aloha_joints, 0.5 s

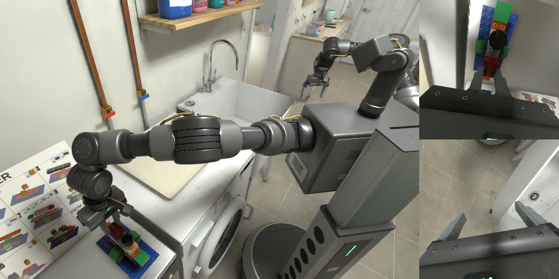R joints 120 16 -117 86 -75 30 156, 576 -173 142, 0 0 -100, 0 100 0, 110. L joints 48 132 -90 69 -67 37 81, -81 811 114, 1 0 -100, -73 69 -1, 25. Torso joints 647. Base. Camera -460 598 733, 76 -14 -63, -15 -99 3
[0.843, 2.306, -1.572, 1.198, -1.178, 0.647, 1.411, 0.22, 2.095, 0.285, -2.042, 1.494, -1.302, 0.524, 2.731, 1.00, 0.647, 0.000, 0.000, 0.000]

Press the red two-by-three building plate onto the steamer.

[0.853, 2.307, -1.577, 1.207, -1.176, 0.637, 1.416, 0.00, 2.095, 0.285, -2.042, 1.495, -1.302, 0.523, 2.731, 1.00, 0.647, 0.000, 0.000, 0.000]
